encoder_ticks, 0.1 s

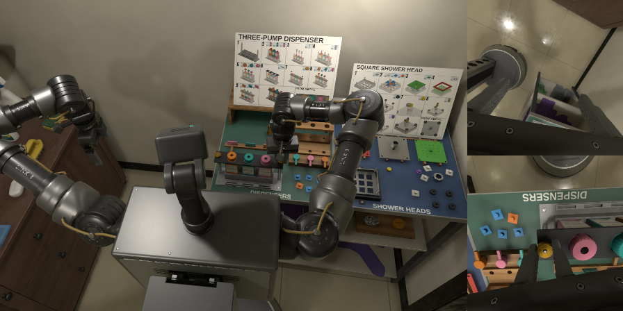R joints 102 26 -111 109 -71 5 164, 493 -188 992, 0 0 -100, -14 99 0, 22. L joints 149 60 -132 127 -84 28 -113, 380 420 1166, 0 0 -100, 99 16 0, 110. Torso joints 798. Base. Camera -260 -150 2057, 58 11 -81, 11 -99 -6
3214,2343,780,3288,1236,2110,3913,22,3745,2732,543,3498,1095,2362,767,110,798,0,0,2048

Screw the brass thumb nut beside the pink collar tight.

3214,2343,780,3287,1236,2110,3912,33,3745,2732,543,3498,1095,2362,766,110,798,0,0,2048
